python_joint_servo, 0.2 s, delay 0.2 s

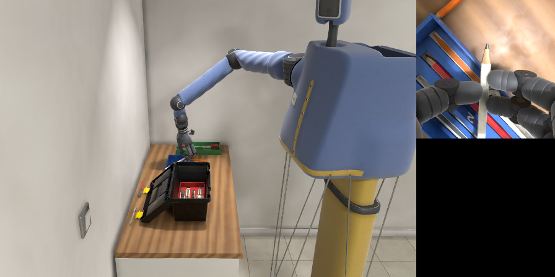R joints 80 76 -113 93 -66 -7 -17, 539 -710 79, -13 -9 -99, -57 82 0, 3, tips 0 -14 159, 15 11 160, -15 11 160. Torso joints 910. Base. Camera 718 1294 1061, -14 -91 -39, -99 15 1
arm.servo_j([1.390, 1.319, -1.966, 1.632, -1.154, -0.127, -0.290])
arm.gripper.move(0.003)
arm.move_thumb(0.000, -0.014, 0.159)
arm.move_index(0.015, 0.011, 0.160)
arm.move_middle(-0.015, 0.011, 0.160)
torso.move(0.910)
base.move(0.000, 0.000, 0.000)

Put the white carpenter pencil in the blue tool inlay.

arm.servo_j([1.424, 1.259, -2.008, 1.563, -1.123, -0.198, -0.804])
arm.gripper.move(0.000)
arm.move_thumb(0.000, -0.009, 0.156)
arm.move_index(0.015, 0.007, 0.158)
arm.move_middle(-0.015, 0.007, 0.158)
torso.move(0.911)
